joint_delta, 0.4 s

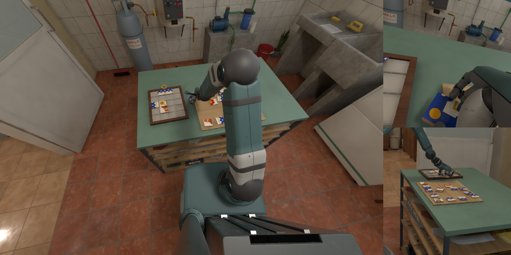R joints -12 38 112 -14 36, 635 156 43, 12 39 -91, 96 -28 0, 29, tips 17 17 108, 16 78 108, 6 44 66. Torso joints 608. Base. Camera 7 172 723, 50 -1 -87, -2 -100 0

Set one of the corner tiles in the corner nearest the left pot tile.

R401498503500500485t501521493i503479491m500500498 B500500500
